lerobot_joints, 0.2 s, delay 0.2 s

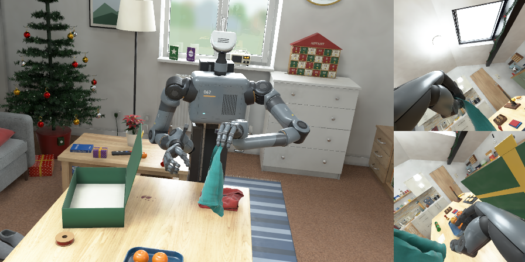R joints -15 17 -21 127 -36 -42 127, 565 -202 235, 82 50 -28, 52 -86 -1, 32, tips 17 23 124, 26 71 125, 6 71 124, -15 71 121. L joints 54 40 -62 103 -36 -44 97, 669 -69 372, 80 -36 -48, -43 21 -88, 0, tips 15 -46 121, 24 -53 124, 6 -55 124, -13 -49 121. Torso joints 663. Base. Camera 2046 -319 917, -94 11 -34, 9 99 7
{"right_j1.pos": -14.6, "right_j2.pos": 17.0, "right_j3.pos": -20.7, "right_j4.pos": 127.4, "right_j5.pos": -36.2, "right_j6.pos": -42.5, "right_j7.pos": 126.5, "right_grip.pos": 33, "right_thumb_x.pos": 17.0, "right_thumb_y.pos": 22.9, "right_thumb_z.pos": 123.7, "right_index_x.pos": 25.7, "right_index_y.pos": 70.8, "right_index_z.pos": 124.7, "right_middle_x.pos": 5.6, "right_middle_y.pos": 71.1, "right_middle_z.pos": 124.5, "right_ring_x.pos": -14.7, "right_ring_y.pos": 70.7, "right_ring_z.pos": 121.3, "left_j1.pos": 53.5, "left_j2.pos": 39.9, "left_j3.pos": -61.9, "left_j4.pos": 103.1, "left_j5.pos": -36.5, "left_j6.pos": -43.7, "left_j7.pos": 96.8, "left_grip.pos": 0, "left_thumb_x.pos": 14.6, "left_thumb_y.pos": -45.8, "left_thumb_z.pos": 120.5, "left_index_x.pos": 24.1, "left_index_y.pos": -53.4, "left_index_z.pos": 124.1, "left_middle_x.pos": 5.6, "left_middle_y.pos": -55.0, "left_middle_z.pos": 123.7, "left_ring_x.pos": -12.8, "left_ring_y.pos": -49.3, "left_ring_z.pos": 121.1, "t1.pos": 663.1, "forward.pos": 0.0, "left.pos": 0.0, "turn_left.pos": 0.0}

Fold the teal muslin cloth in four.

{"right_j1.pos": -17.0, "right_j2.pos": 20.5, "right_j3.pos": -20.5, "right_j4.pos": 129.1, "right_j5.pos": -31.9, "right_j6.pos": -38.6, "right_j7.pos": 125.0, "right_grip.pos": 33, "right_thumb_x.pos": 17.1, "right_thumb_y.pos": 22.7, "right_thumb_z.pos": 123.7, "right_index_x.pos": 25.4, "right_index_y.pos": 70.2, "right_index_z.pos": 124.7, "right_middle_x.pos": 5.6, "right_middle_y.pos": 71.1, "right_middle_z.pos": 124.4, "right_ring_x.pos": -14.4, "right_ring_y.pos": 69.9, "right_ring_z.pos": 121.3, "left_j1.pos": 55.2, "left_j2.pos": 46.1, "left_j3.pos": -61.9, "left_j4.pos": 106.0, "left_j5.pos": -29.0, "left_j6.pos": -33.8, "left_j7.pos": 95.8, "left_grip.pos": 0, "left_thumb_x.pos": 20.0, "left_thumb_y.pos": -66.4, "left_thumb_z.pos": 109.7, "left_index_x.pos": 23.1, "left_index_y.pos": -37.9, "left_index_z.pos": 117.0, "left_middle_x.pos": 5.6, "left_middle_y.pos": -46.3, "left_middle_z.pos": 119.8, "left_ring_x.pos": -12.9, "left_ring_y.pos": -49.7, "left_ring_z.pos": 121.1, "t1.pos": 663.1, "forward.pos": 0.0, "left.pos": 0.0, "turn_left.pos": 0.0}
